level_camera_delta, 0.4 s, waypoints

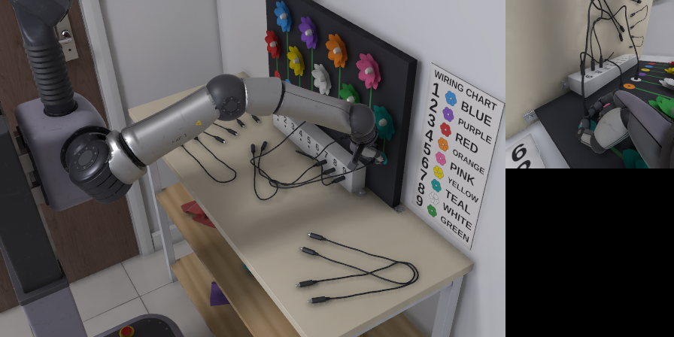R 248 892 1148, 67 74 5, -46 37 80, 2, tips 16 28 90, 15 48 93, 6 38 52, -8 36 47. Base. Camera 1013, -3 62 79, 100 6 0

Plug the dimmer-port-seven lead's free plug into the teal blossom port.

R510498504500500499499t500519488i505480484m500500500r500499500 B500500500
